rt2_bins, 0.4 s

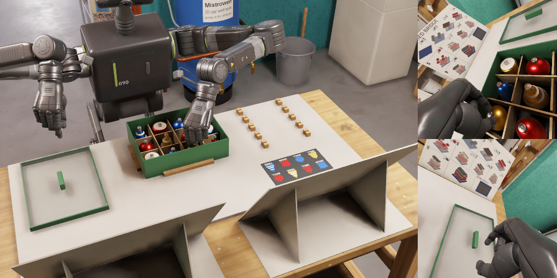R 427 -289 1028, 4 -2 -100, 94 -35 5, 19, tips 15 23 124, 15 70 125, 6 44 74, -10 41 66, -21 39 60. L 531 65 942, 3 -3 -100, -71 71 -4, 3, tips 15 -33 124, 16 -57 125, 6 -45 63, -10 -42 56, -22 -41 51. Base. Camera 1575 -297 1852, -72 28 -63, 37 93 -1

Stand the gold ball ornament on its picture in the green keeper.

0 151 117 128 128 129 76 212 127 127 128 128 128 128 128 128 128 128 128 129 128 128 129 128 127 130 128 128 128 234 128 131 128 127 124 128 128 128 128 128 128 128 128 128 128 128 128 128
